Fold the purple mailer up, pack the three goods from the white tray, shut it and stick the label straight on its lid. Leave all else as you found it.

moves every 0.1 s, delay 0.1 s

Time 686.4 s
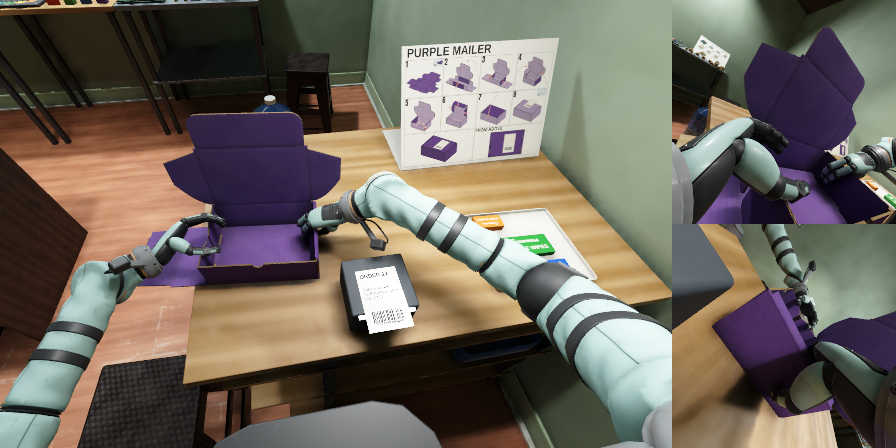C552 R491636350479594526402480494012t512531602i517555605m504556605e579600296 L443624339599515508506510401050t513492604i518430605m503430605e403615240 E490546

Rt500499500
hold
R499500500500500497500m500499499 Lt495501499
R498500500501500491500i500498499
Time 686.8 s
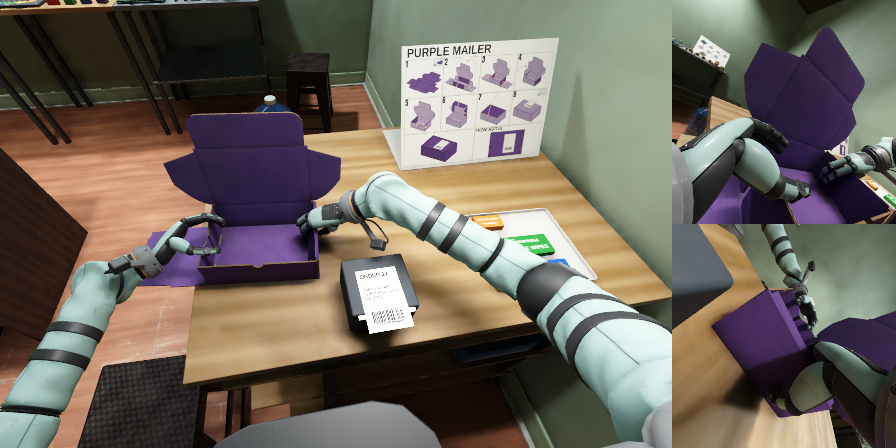C552 R491636350478594526402479494018t512529603i517559605m504559606e579600296 L443624339599514508506510401051t513493605i518430605m503430605e403615240 E490546

R498500500502500487500
R497501500502500486500t500501499i500498499m500499499 Lm498499500
R497501500501500485500
R497501500501500485500i500498500m500499500
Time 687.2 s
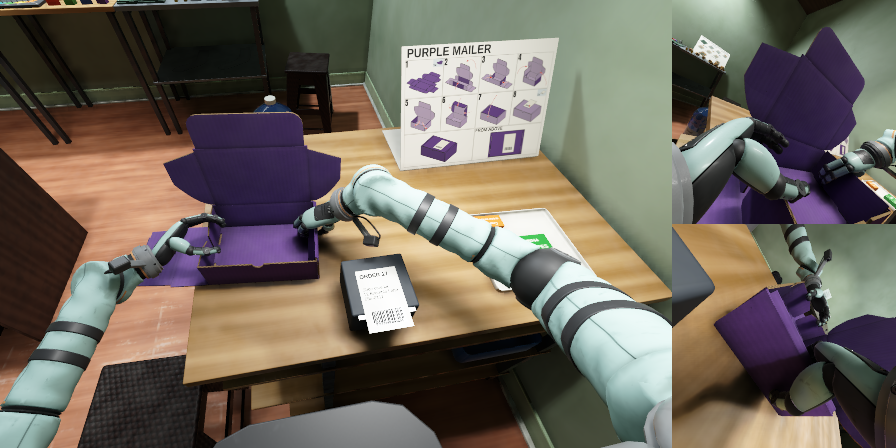C552 R491636350495596528400496494018t512528603i517558605m504558605e576596301 L443624339599514508506510401050t513492605i518430605m503430605e403615240 E490546

R498501500502500489500t501495502i501501501m500501501
Rt502499501i501499500m500500501
R500499500t502504500i501496499m500499500
R500499500t500496501i500498500m500499500
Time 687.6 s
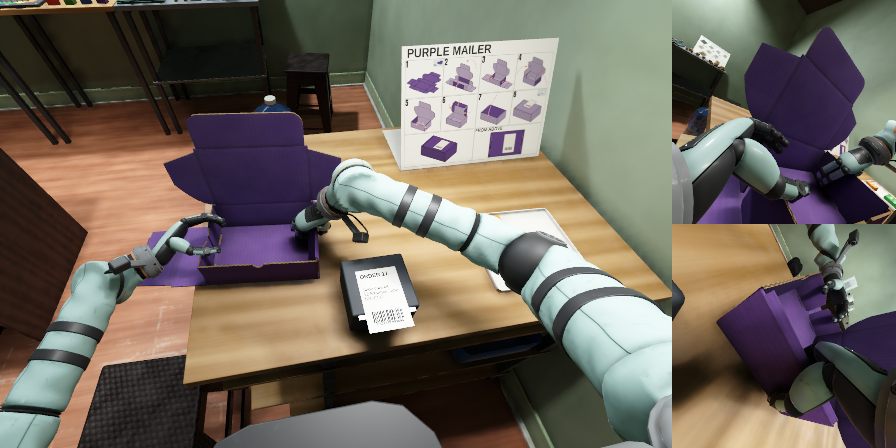C552 R491637350510595530401512494021t512525603i517559605m504559605e572592304 L443624339599514508506510401050t513492604i518430605m503429605e403615240 E490546

Rt500501501i500501500m500495500
Rt500496501
Rt500503499i500497499m500499499
Rt501515495i500488497m500496498
Rt503527489i499481494m500492496
Rt504528487i499480493m500490496
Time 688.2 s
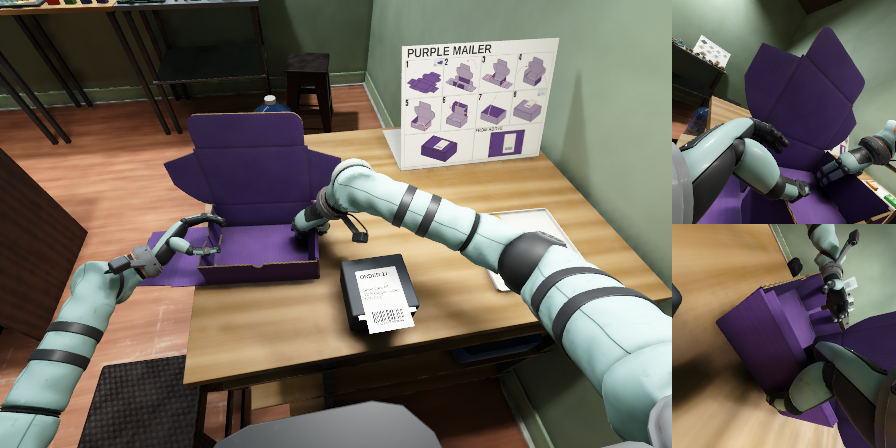C552 R490637350510595530401512494018t513527604i518557605m504557605e572592304 L443624338599514508506510401050t513492604i518430605m503429605e403615240 E490546

R499498499500500501500t504527487i499482493m500491496 Lt496502499
R496497499499500504500i500483493m500492497
R496497499499500507500t504525488
R498497499500500509500i500483493m500492497 Lm498499501
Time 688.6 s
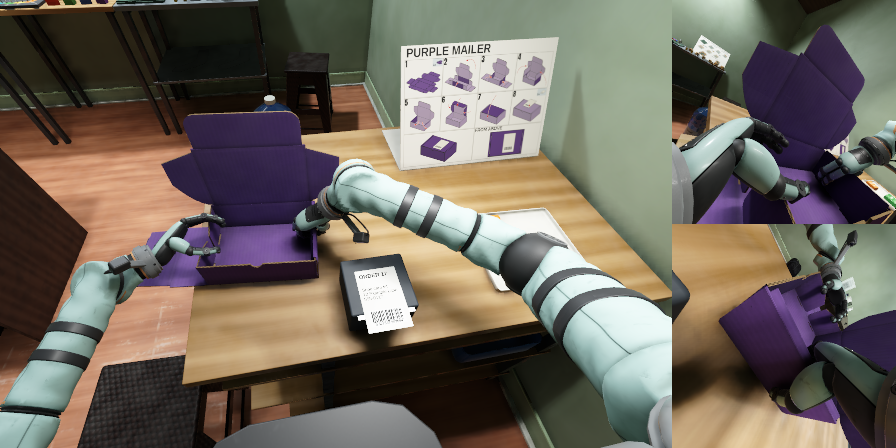C552 R490637350507595529401510494009t512531602i516553604m504553603e572593304 L443624338599515508506510401050t513492604i518430605m503429605e403615240 E490546

R500497499500499509500
R502498499499499509500 Lt496501500
R502498500499500510500
R502498500499500510500 Lm498501500
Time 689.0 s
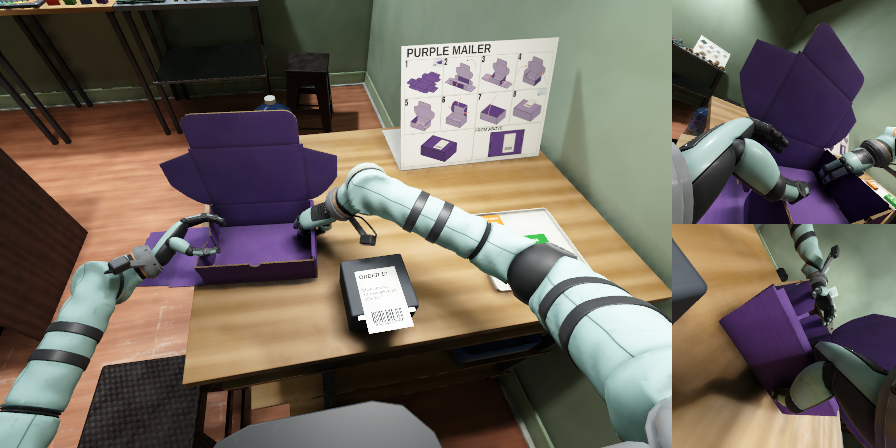C552 R490636350495596529400497493007t511533602i515552604m503553604e576595301 L443624338599515508506510401051t513492604i518430605m504428606e403615240 E490546

R502498500500500509500
R502498500500500510500
R502498500500500508500t505522489i502482493m501490496 Lt495500500m497502499
hold
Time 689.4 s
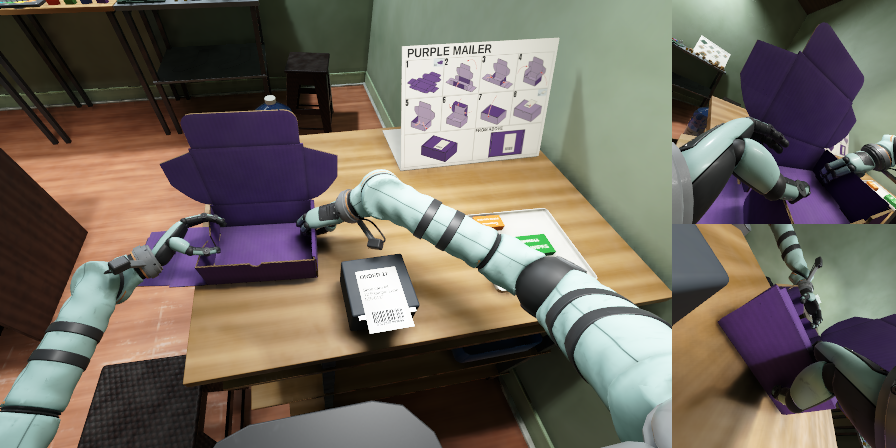C552 R491636350481594528402483493006t511534602i515552604m503553605e579599297 L443624338599514508506510401051t513493604i518430605m504428606e403615240 E490546

hold
hold
hold
hold
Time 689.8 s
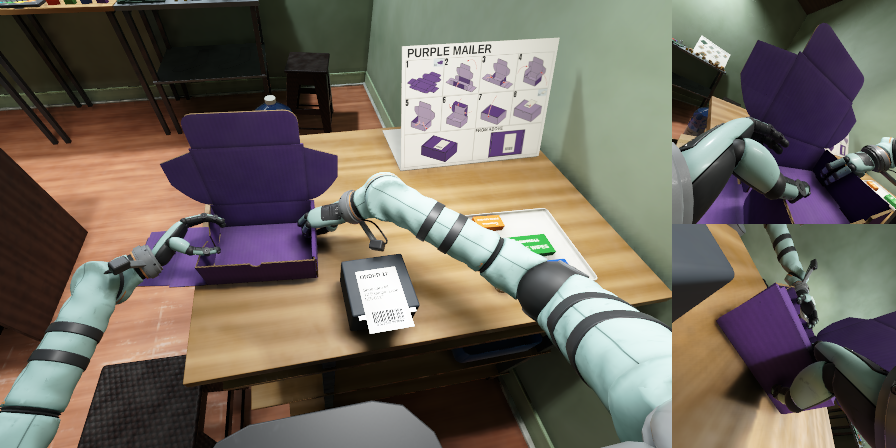C552 R491636350479594528402480494005t513534602i521551604m504553605e579599296 L443624338599515508506510401050t513493605i518430605m503430605e403615239 E490546

R500499502501499500500t503516493i496487494m500492496 L501503501
R499499506504499500500t503513495i496489496m500494497 L501503504499499499500
R497499511508498499500t502510496i497491496 L500503507499497499500
R496500515511498498500t502508497i499492497m499495497 L500503509499496499500t496499499m498499500
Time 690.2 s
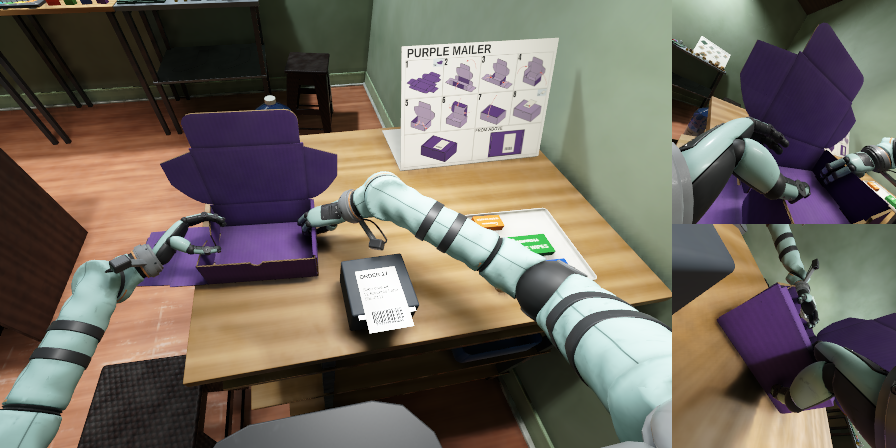C552 R491636352479593531402481493005t513534602i518551604m504553605e579599297 L443624340599515508507510401050t512493605i518430605m503430605e403615241 E490546

R495501516514498498500t502508497i499493497 L499503511499496499500
R495501516517498497500t501507498i499494498m500496498 L499503511499496499500t497498499
R496502514518499497500t499506498 L499503509499497499500
R496504510517500497500t498507498i499493498m500496499 L499503507499498499500m498498500
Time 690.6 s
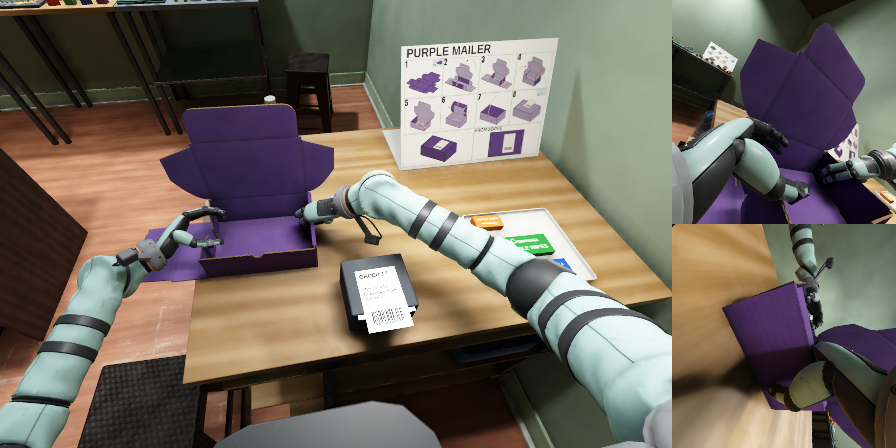C552 R489636359481586547402486486005t516533602i518551604m503552604e575599298 L443624344598515514513510401050t512492604i518430605m503430605e405615243 E490546

R497507508514501497500t497507498i500494498 L499503506t498499500
R498509506511501497500t498509497m500497499 L499504504499499499500
R498510505508501498500
R499512505t499507498i500497499m500499500 L499504503t500499501m497498500
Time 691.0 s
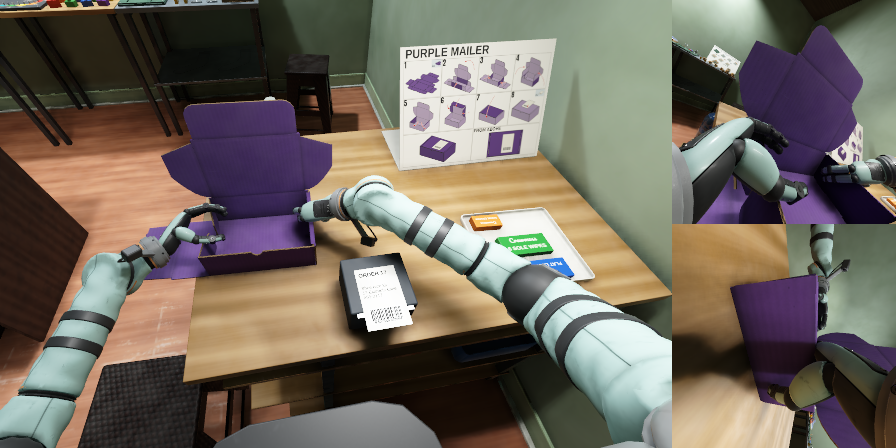C551 R488635363483577562402491483006t516532603i518550604m504551604e574602298 L443624347597515517515511402049t511492604i518430605m504430605e405615246 E490546

R500512504t499503499i499500500 Lt500500501
R500513504t500501500i500502501m500501501 Lt501500501
R499514504t500499499i500502500m500502500
R500514504i500502500 Lt501500500
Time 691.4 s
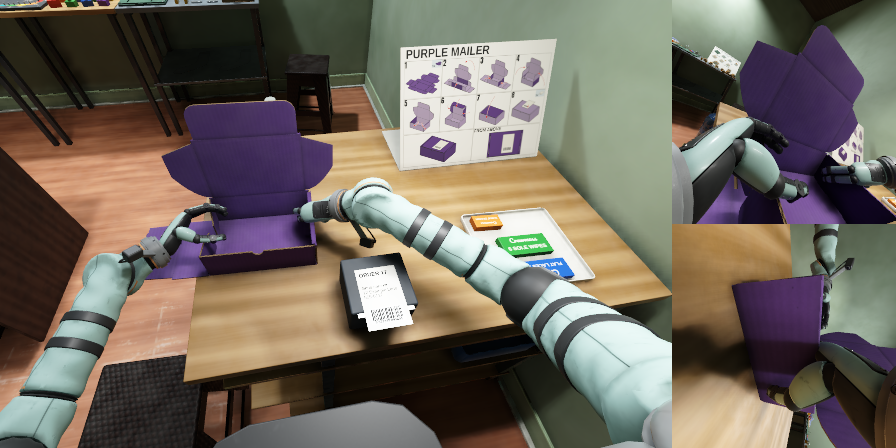C551 R488635363484576563402492484007t516530604i517550604m504550604e574602297 L443624347597515517515511402049t511492605i518430605m504430605e406615246 E490546

Ri500501500m500501500
Rt501502500i500499500
Rt501503500
Rt501504500 Lt501501499
hold
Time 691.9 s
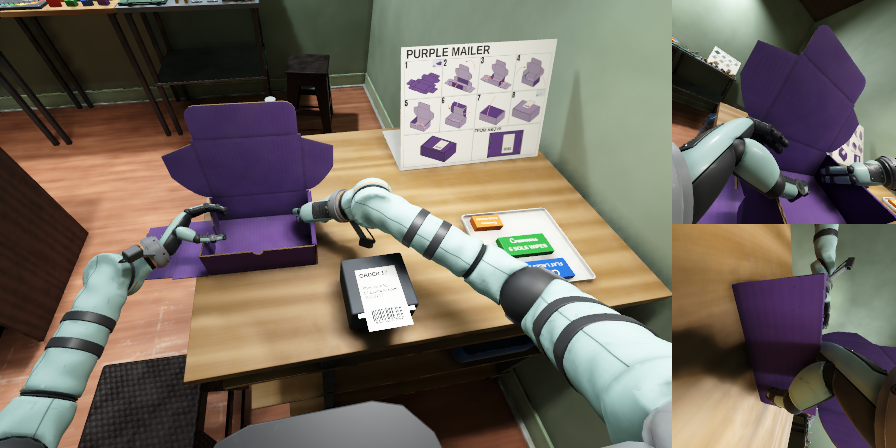C551 R487636363484576563402492484011t516528604i518550604m504552604e574602297 L443624347597515517515511402049t512491605i518430605m504429605e406615246 E490546

Rt501504499
Rt501505499 Lm496498500
hold
hold
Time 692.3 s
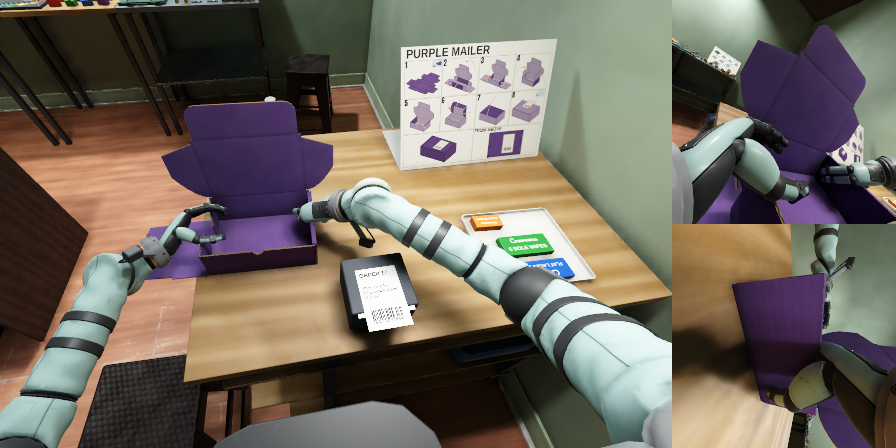C551 R488636363484576563402492484010t516529604i518550604m504552604e574602297 L443624347597515517515511402050t513492604i518430605m504429605e406615246 E490546

Rt501505498
Rt499503499i500504501m500501501
R501511502499500499500t497499500i500499501m500497501
R501510502493500498500t497498501 Lm497499499
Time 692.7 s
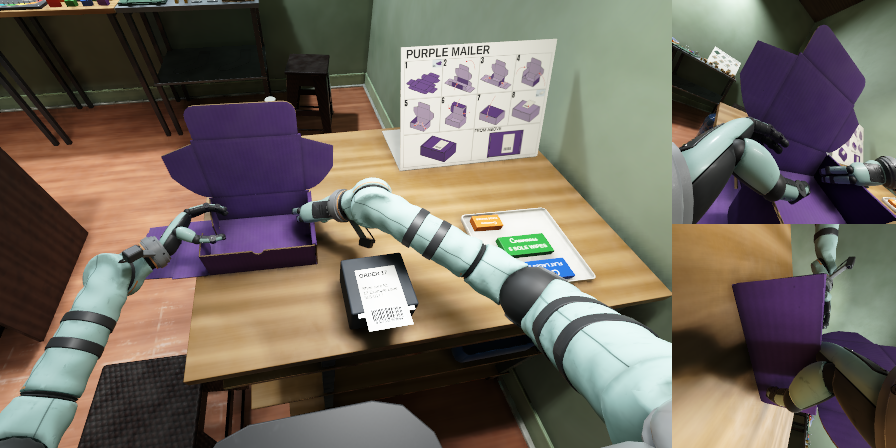C551 R488636363484577562401493485010t515529604i518551604m504552605e574602297 L443624347597515517515511402051t513492604i518430605m503429605e406615246 E490546

R500507502490499498500t498498501m500495500 L501502503
R500504502489499498500i500496501m500495500 L503501503
R500502501488500498500i500496500m500495500 L503494502m497499500
R500499499486500498500i500495500m500499500 L501484500
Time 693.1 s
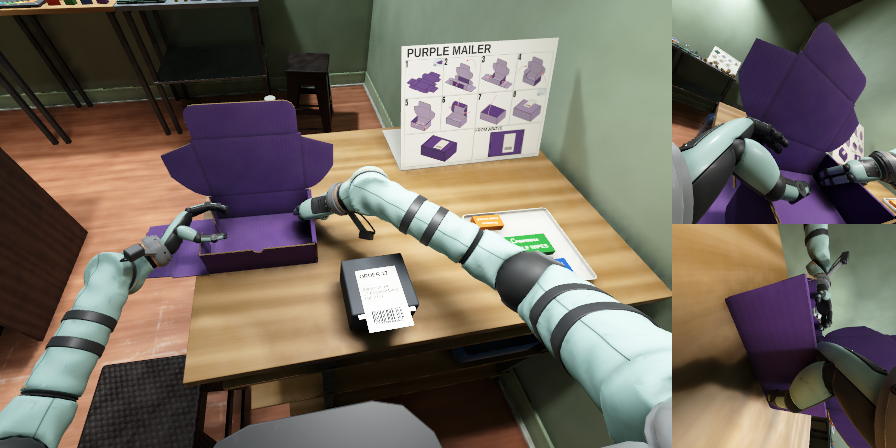C552 R488637362487587547401493485009t512527605i518548606m504548606e572598300 L444623347597515517515511402051t513492604i518430605m503429605e406615244 E490546

R500497497486500498500t500502500i500495500m500499500 L490481496t500503500i500497500m498497500
R500495496486500498500t501510497i500495498m500497498 L475487490500500499500m502498500
R502495493490500499500t502518494i499491496m500495497 L467493487506500503500
R503497489t503521492i499489494m500494497 L466495487514501511500
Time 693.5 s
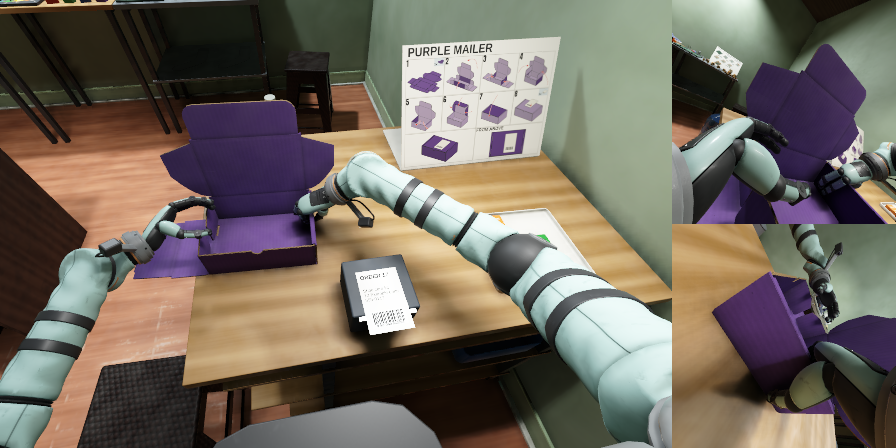C552 R488637360490595528401493487006t512527605i518545606m504546605e569593303 L437618344597515517515511402055t513494604i518427605m501426605e402613241 E490546

R505499484499500500500 L471495483520501515500m502500500
R507499481t502519493i499487494m500493497 L477496477522501516500
R508499480500499500500 L485497472522501517500
R508499477 L492498467522501517500
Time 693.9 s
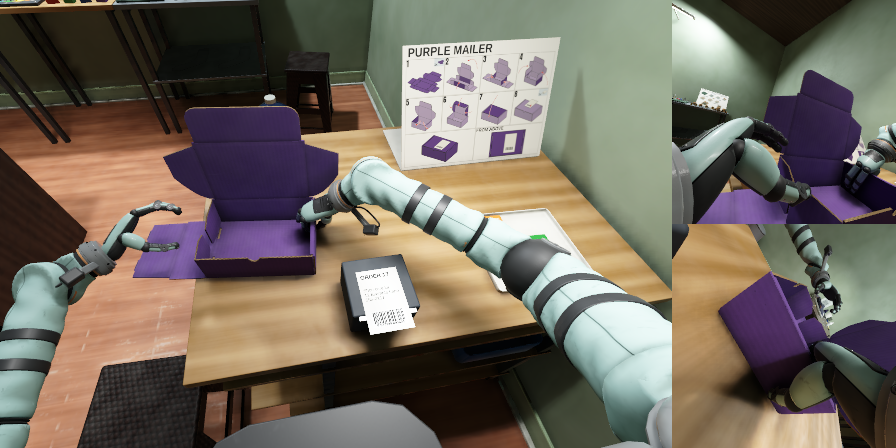C552 R490636353490596526401493487004t513529604i518546605m503545605e573594302 L424617336592531523508542410056t513495604i518427605m504426605e400614236 E490546

R508499477500499500500e513508490 L496499465522501517500
R507499477500498500500 L498499464522501517500
R507499478 L499499464522502516500
R507500479499499500500 L500500465522502516500
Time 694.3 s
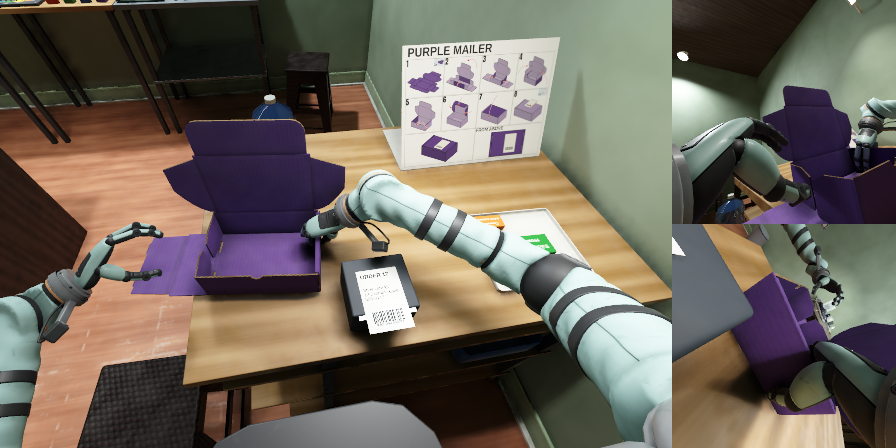C552 R493636343489596527401493485004t513529604i518546605m503545605e580597298 L421617321582545535492570429056t513495604i518427605m504426605e404618223 E490546

R507500481 L500500474516501512500
R506499484t501518493m501495497 L501499489507501505500
R504499490500499500500t500509498i499494498m501497499
Rt500499500i500501500m499500500
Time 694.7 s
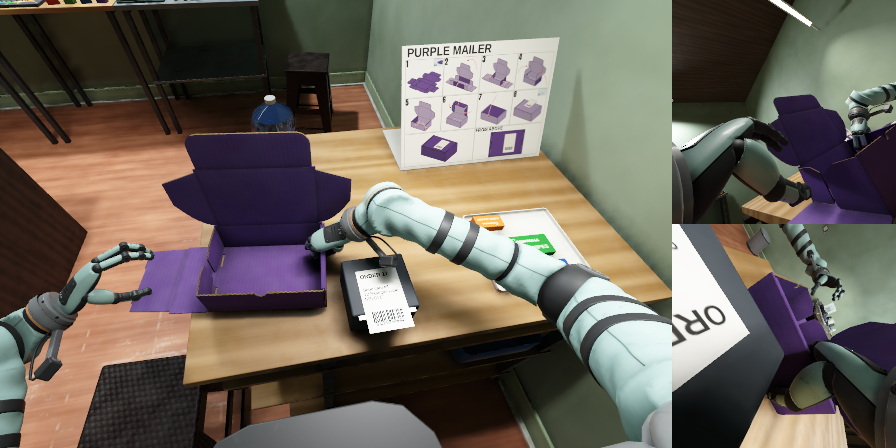C552 R496636336489596526401493484004t513529604i518546605m503545605e585598295 L421617313576548544481581444056t513495604i518427605m504426605e407620216 E490546

Rm499501500 L501499499
R500498499t500499500i500502500m499502500
Rt500499500i500502500m500502500
Rt500497500i500503500m500503500
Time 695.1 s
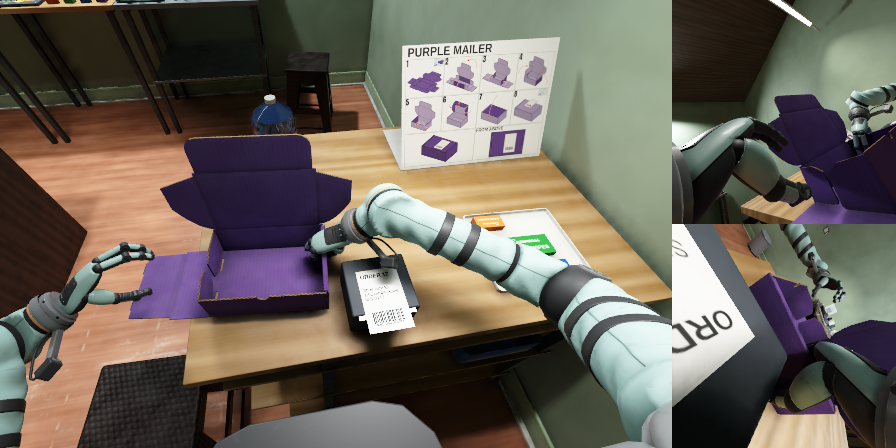C552 R496637335489596526402493484009t513527605i518548606m502547605e586598294 L421617313576548543481581444056t513495604i518427605m504426605e407620215 E490546

Rt500494500i500508500m501507500
Rt500495500i500506500m501507500
Rt500499500
hold
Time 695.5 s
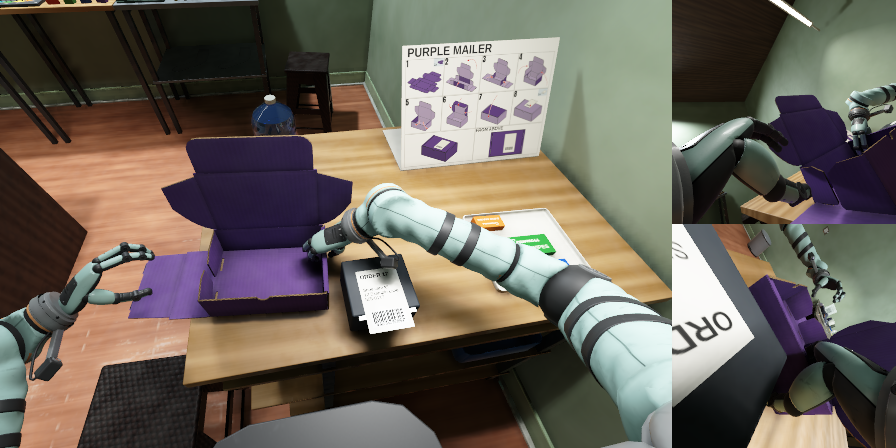C552 R496636335489596526402493484020t513522605i518555606m503554605e586598294 L421617313576548543481581444056t513495604i518427605m504426605e407620216 E490546

hold
Rt500505500i500495500m500496500
Rt500506500i500494500m500495500
Rt500506500i500493500m500495500
Rt500506500i500493500m500495500
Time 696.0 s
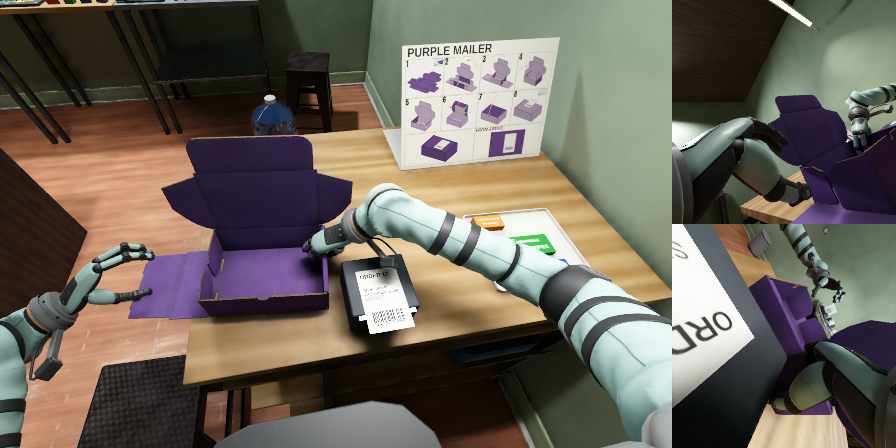C552 R496636335489596526402493484014t513526605i518552606m503552605e586598294 L421617313576548543481581444056t513495604i518427605m504426605e407620216 E490546

Rt500500499i500493500m500495500
Ri500498499m500495500
Rm500494500
Rt500504499i499495498m500499499
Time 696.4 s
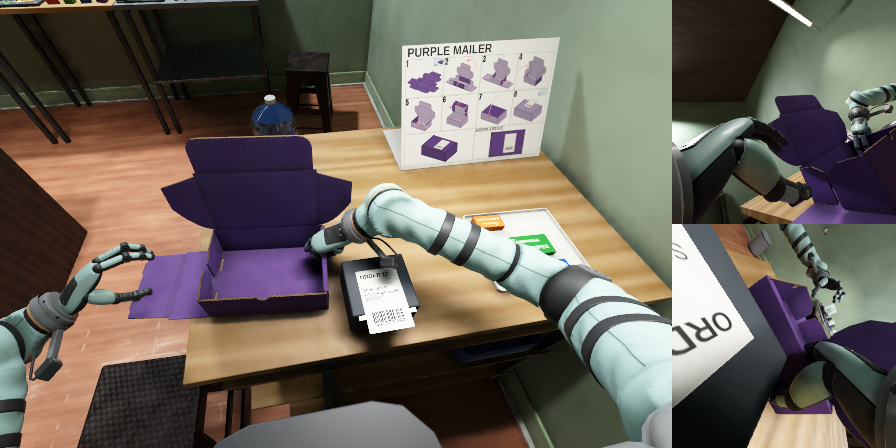C552 R496636335489596526402493484007t513527605i518547607m503547606e586598294 L421617313576548543481581444056t513495604i518427605m504426605e407620216 E490546

Rt501512497i499491497m501499498
Rt502519494i499486495m501497497
Rt502521492i499485494m501495497
Rt502520493i498485494
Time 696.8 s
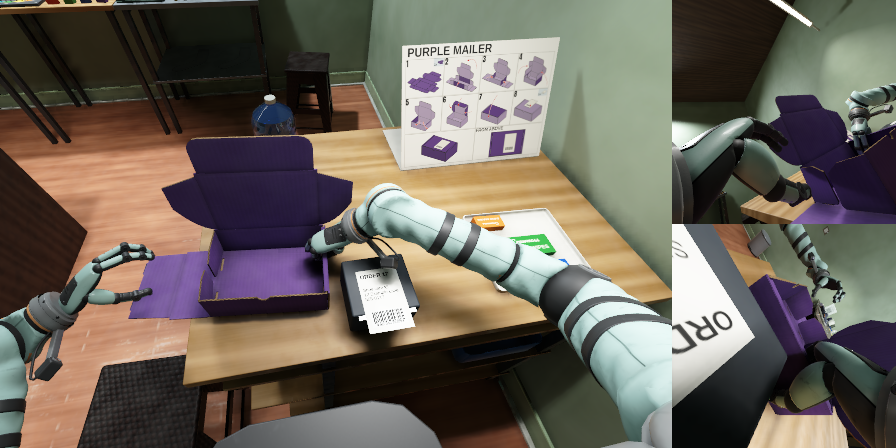C552 R496637335489596526402493484005t513528604i518545606m504546605e586598294 L421617313576548543481581444056t513495604i518427605m504426605e407620216 E490546

hold
R501499498500498500500t500520493
R501499498500496500500
R501499499500495500500
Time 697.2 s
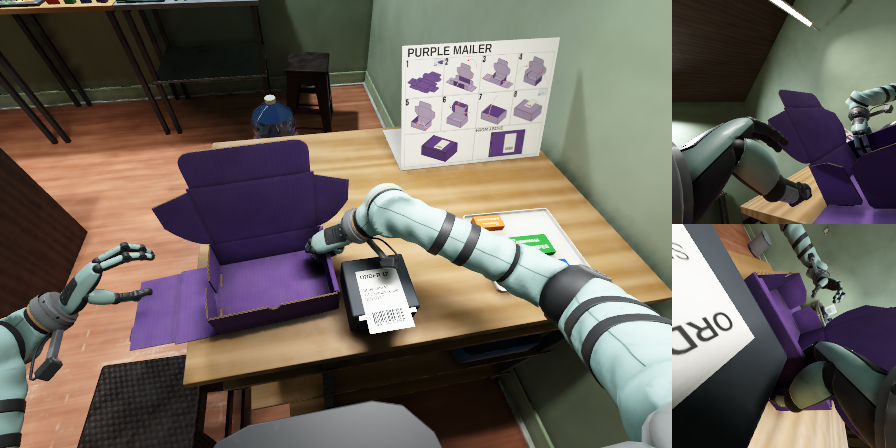C552 R496636335489596526402493483004t513528605i521543606m504546605e586598294 L421617313576548543481581444056t513495604i518427605m504426605e407620216 E490546

R500499499500494500500
R500499498500495500500
R501499498500497500500t502515495i496489495m500497498
R501499499500498500500t500504499i499497499m500499500
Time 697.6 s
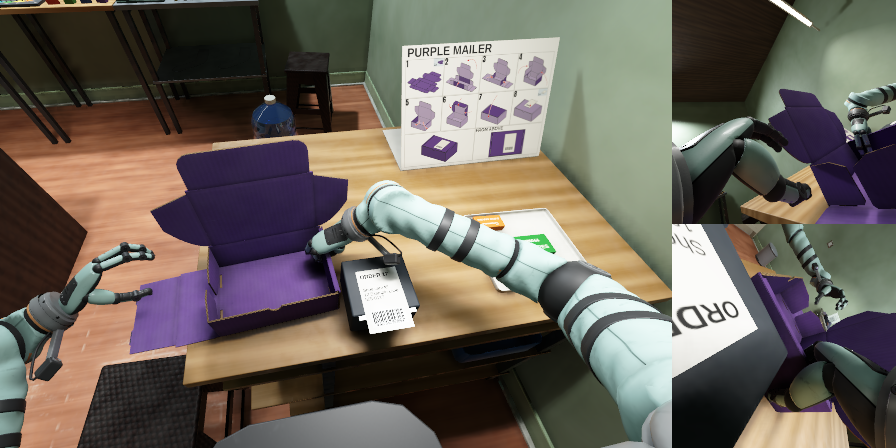C552 R496636335487596525403493475004t513528605i521544606m504545604e586597295 L421617313576548543481581444056t513495604i518427605m504426605e407620216 E490546

Rt500499500i500501500m500501500
Rt500499500i501501500m500501500
Rt500498500i501502500m500502500
Rt500498500i501502500m500503500
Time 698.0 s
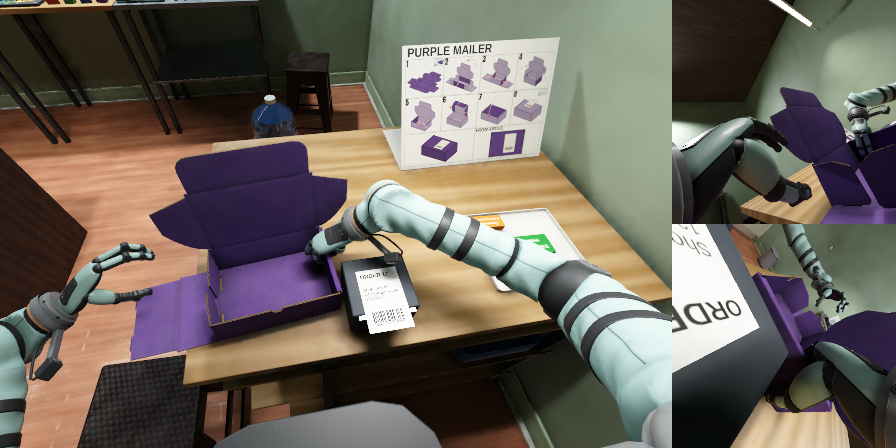C552 R496637335486596524404493473008t513526605i521546606m504547605e586597295 L421617313576548543481581444056t513495604i518427605m504426605e407620216 E490546

Rt500494499i501510500m500507500
Ri499513499m500507500
Rt500498500i497508499
Rt500501500i497503499
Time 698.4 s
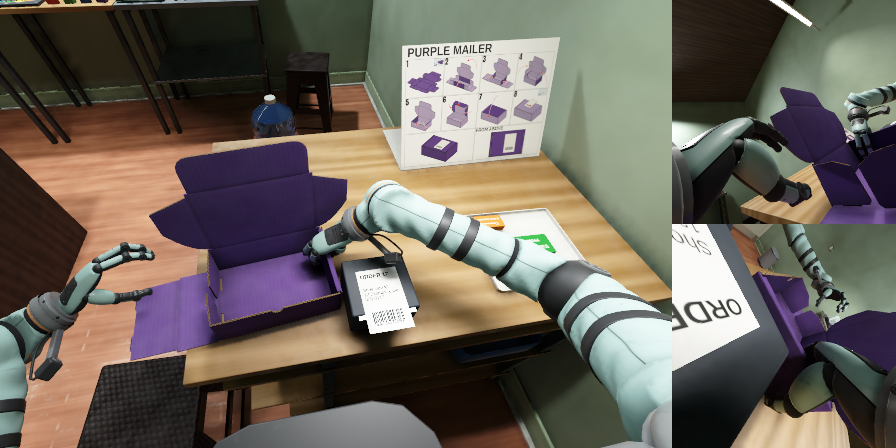C552 R496637335486596524404493473021t513521604i522555606m504553605e586597295 L421617313576548543481581444056t513495604i518427605m504426605e407620216 E490546

Ri497499500
Rt500502500
Rm499501500
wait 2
R501492499t500496500i500504500m500504500
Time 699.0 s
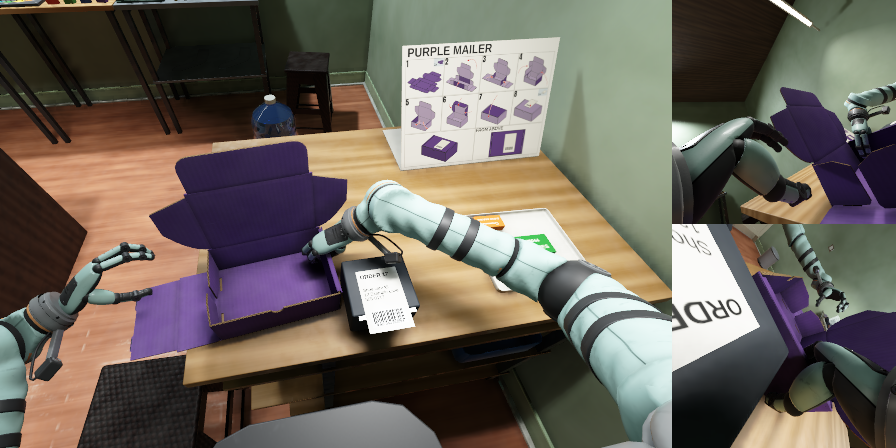C552 R496637335486596524404493473020t513523604i518556605m503555605e586597295 L421617313576548543481581444056t513495604i518427605m504426605e407620216 E490546

R501484499t500491500i500509500m500509500
R501478497t500488500i500512500m500512500
R501473495
R502465492
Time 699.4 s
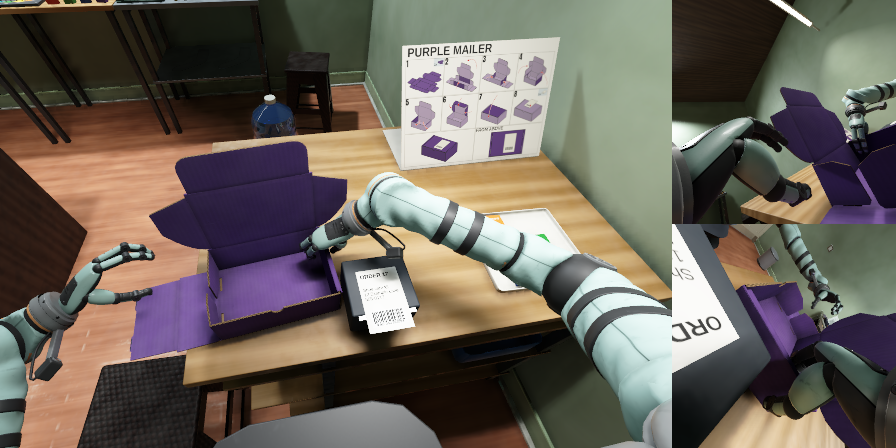C552 R496631334486596525404493474034t513516605i518563605m503563605e587594297 L421617313576548543481581444056t513495604i518427605m504426605e407620216 E490546

R502461489
R492465482498501499500
R480473474495503498500
R471487469492505496500
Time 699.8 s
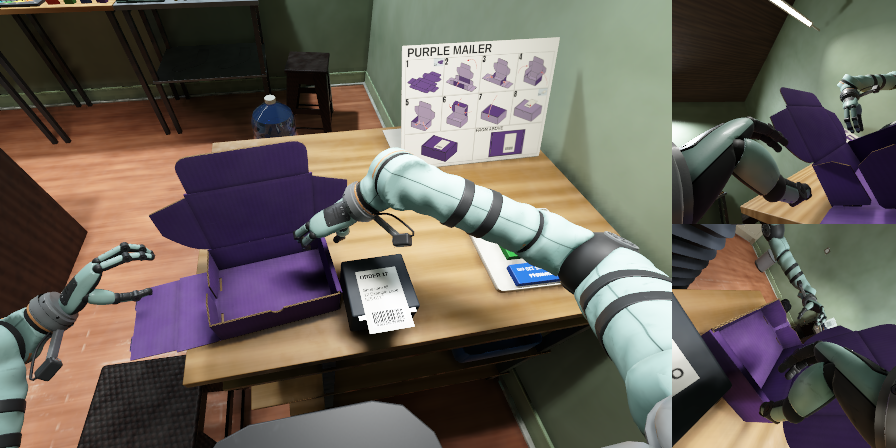C552 R495616329487596524404493474044t513511604i518568605m503568605e589587301 L421617313576548543481581444056t513495604i518427605m504426605e407620216 E490546

R468502468490506496500e469504510 L498500496
R475523479489506496500e473515501 L487505482501500502500
R485539492489506496500e480520495 L476511467504499504500
R493542498491506496500e487520491 L471518465511498509500
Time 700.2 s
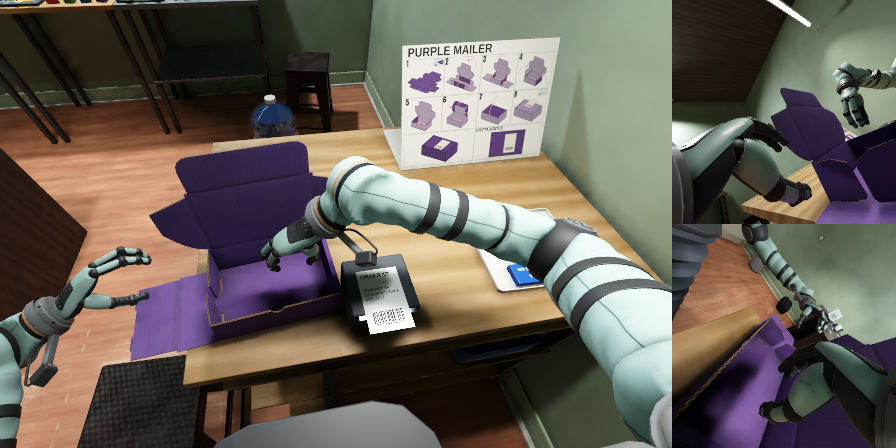C552 R483618317495599511401497483044t513511604i518568605m503568605e578588305 L418619310576549543480581444056t513495604i518427605m504426605e407619213 E490546

R498539500493504497500 L469525472517497515500
R501532500496502499500 L468532482520496518500
R501523500 L469538490521495519500
R501515500 L477543495520495519500
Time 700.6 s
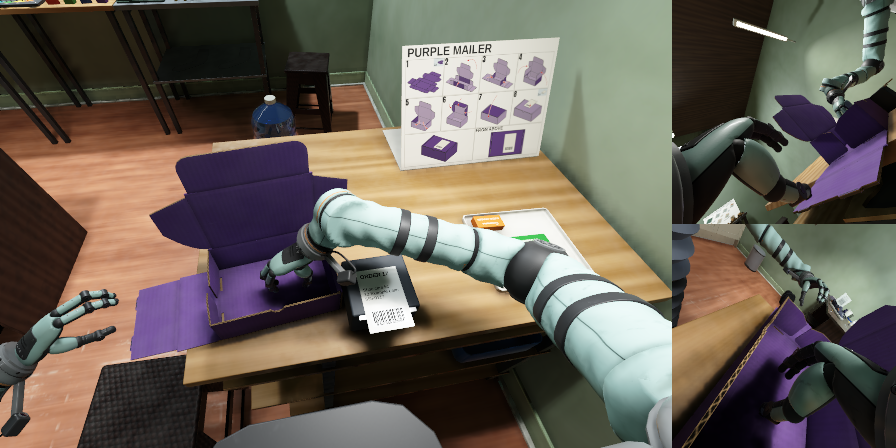C552 R481635317500600499401500490044t513511604i518568605m503568605e573595302 L404630298563551559466586462056t513495604i518427605m504426605e408619208 E490546

R501509500 L489546499519496518500
R502505499 L507543503513497513500
R502506499 L522538506506498507500
Rt500501500 L530526508502500503500
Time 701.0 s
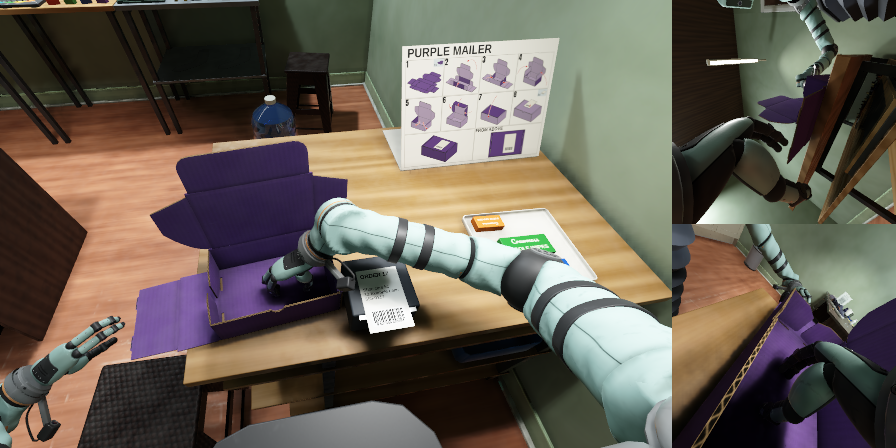C552 R480639317500600500400500490045t513510604i518567605m503568605e573597301 L398650298547545576447583483056t513495604i518427605m504426605e411622218 E490546

Ri500501500 L529514508
Rt500502500m500500501 L518505505
L506500502
Rm501499501
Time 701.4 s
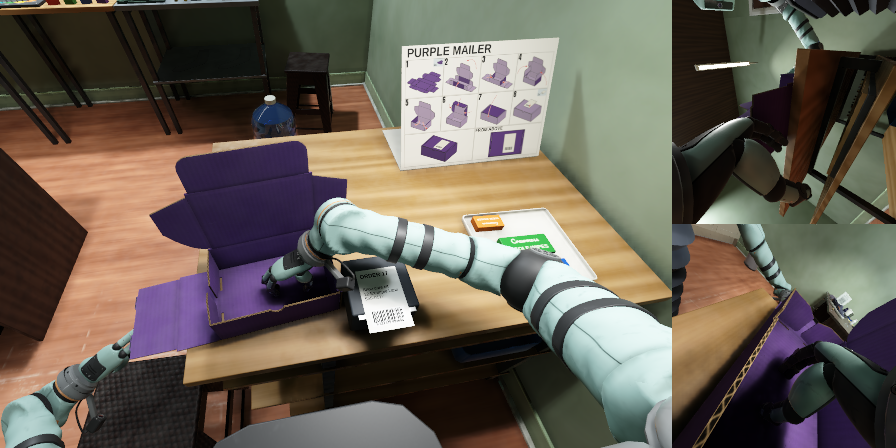C552 R480639317500600499400500490045t513510604i518568605m503568605e572597301 L409658301546545577445582485056t513495604i518427605m504426605e418624220 E490546

Rt500502501
hold
Ri499501501
L503496500
R502507499500500500500t499503500 L507491502
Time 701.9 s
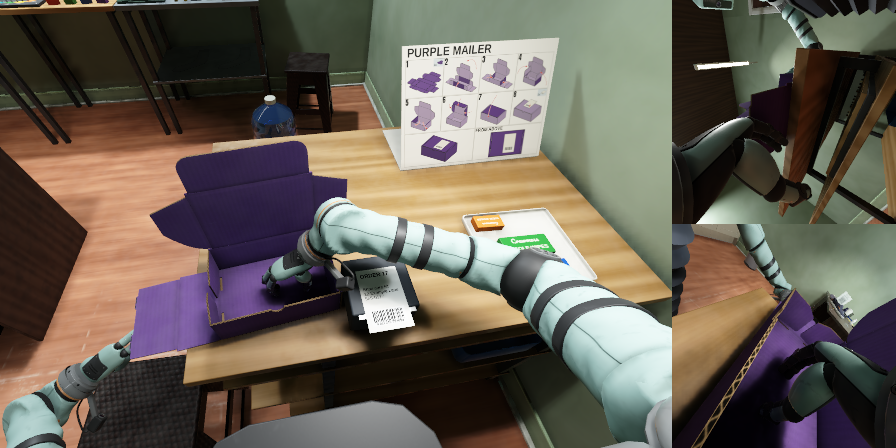C552 R480639317500600500400500490045t513510605i518568605m504568605e573597301 L409658302546545576445582485056t513495604i518427605m504426605e418624221 E490546

Ri500500499m500500501 L506483502500499501500
Ri500500499 L501474500500499503500
L499467500499500504500
L502463500499501505500
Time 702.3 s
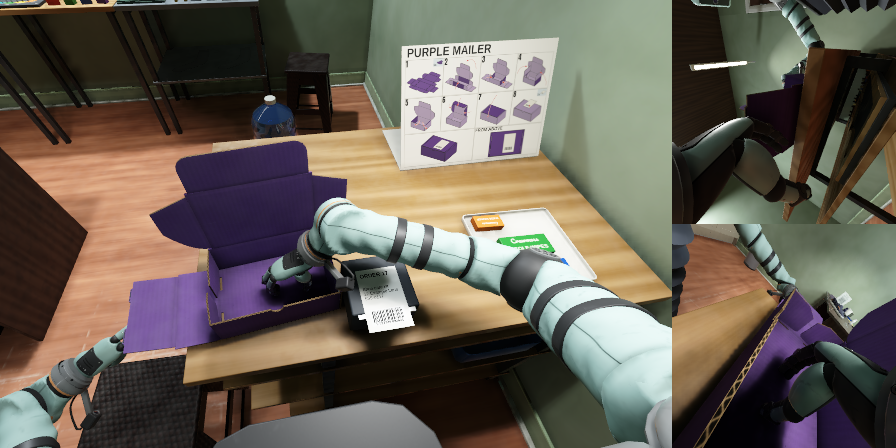C552 R480639317500600500400500490045t513510605i517567605m504567605e572597301 L411650302544547577442580484056t513495604i518427605m504427605e421625216 E490546

Rt500504500i500500501 L506462501499500506500m499500501
L511463503498500506500m499499501
Rm500501501 L517464505498500507500
Rt500505500 L521465506499500507500
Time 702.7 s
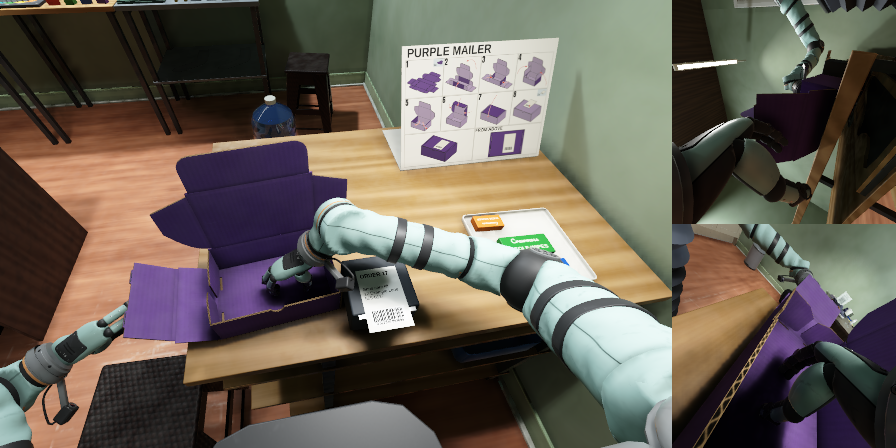C552 R480639317500600500400500490045t513510605i517568605m504567605e572597301 L414634303539554575435573481056t513495604i518427605m503427606e421625210 E490546

L525468507499500505500
L528473508500501504500
L530479509500501502500e502501499
Ri501500500 L532484509500500501500e501500498
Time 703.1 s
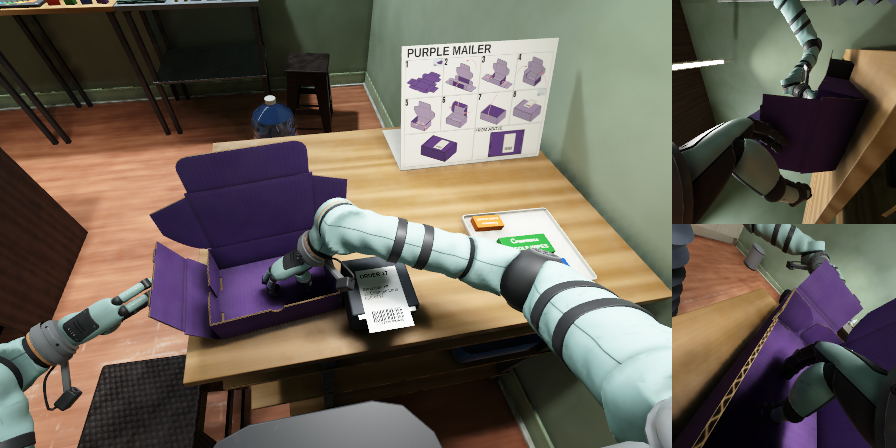C552 R480639317500600500400500490045t513510605i517568606m504567605e572597301 L425621306534558574429567480056t513495604i518427605m503427606e423625209 E490546

R502507500t500505499 L532489509e501500498
Rt500506499 L532493508e503501500
L529498508i500498500e502501500
Rm499501501 L524503507e503501501
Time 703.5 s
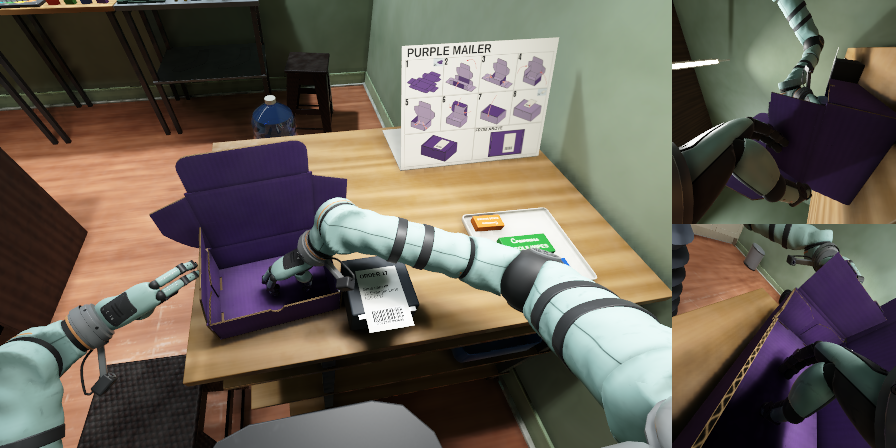C552 R480639317499600500400499490044t513511604i518568605m504568605e572597301 L439618310534559574428567480055t513495604i518429605m503426606e424625208 E490546

Ri500499500 L520508505499501502500i500496500
L518512505496502505500i501495500
Rt500503501 L515512505494503507500t500497500i501499500m500503499
Rt500502501 L509510504494504507500i501502500
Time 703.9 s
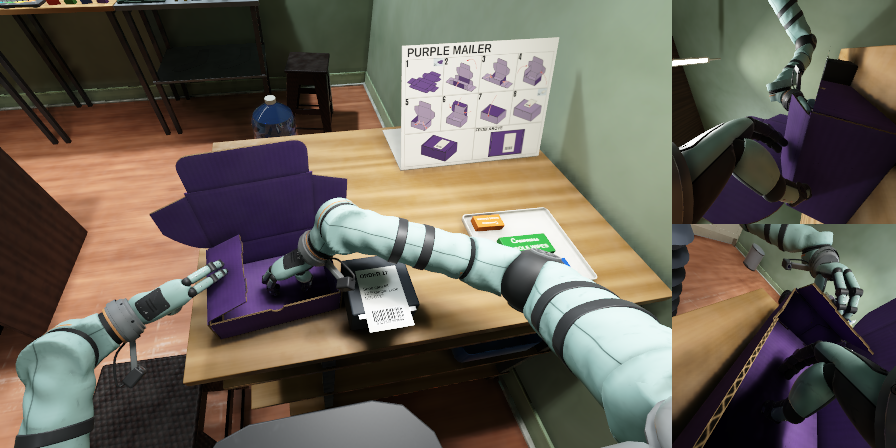C552 R480639317499600500400499490042t512513604i517568605m504567605e573597301 L448622312532563571425563479056t513495604i517426605m503426606e425625209 E490546

Rt500501501 L505507503493504507500
L504506503492504508500
Rt500500501 L504506503491503511500i501503500
Rt500499500 L504506502489503514500t500498501i501502501e483495517
